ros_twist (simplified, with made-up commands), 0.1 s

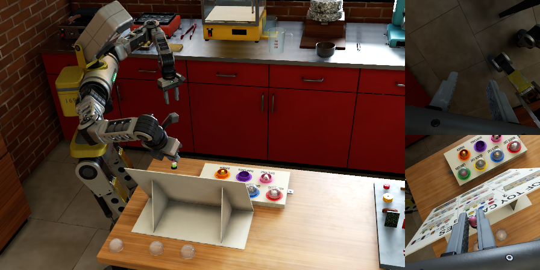R 385 -589 1176, 27 45 -85, 85 -52 0, 13. L 330 172 973, 0 0 -100, -82 -57 0, 45. Base. Camera 514 -1775 2034, -2 84 -55, 100 -2 -7

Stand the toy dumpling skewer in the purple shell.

right_twist: {linear: {x: 0.174, y: 0.138, z: -0.062}, angular: {x: -0.10, y: 0.03, z: 0.11}}
right_gripper: {position: 0.003}
left_twist: {linear: {x: 0.000, y: 0.000, z: 0.000}, angular: {x: 0.00, y: 0.00, z: 0.00}}
left_gripper: {position: 0.045}
cmd_vel: {linear: {x: 0.000, y: 0.000}, angular: {z: 0.00}}
